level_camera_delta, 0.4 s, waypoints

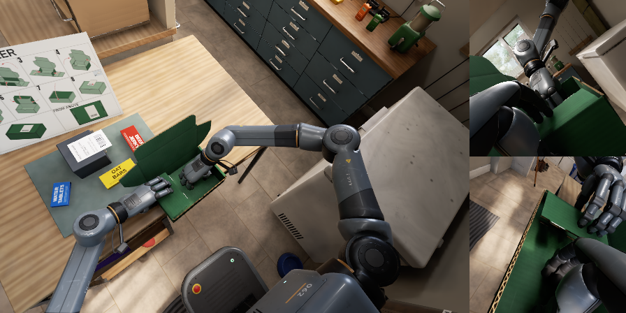R 22 823 264, 11 99 1, -86 10 -50, 41, tips 17 18 123, 26 76 125, 6 75 125, -15 75 121. L -97 777 188, 39 84 36, -61 54 -58, 57, tips 17 -10 124, 27 -83 125, 6 -85 125, -16 -83 121. Base. Camera 1645, 18 89 41, 98 -20 0

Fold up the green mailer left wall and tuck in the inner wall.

R502511501501500497508t500500500i500502500m500514503r500500500 L498507502497500503497t500497500i500502500m500501500r500505500 B500500500
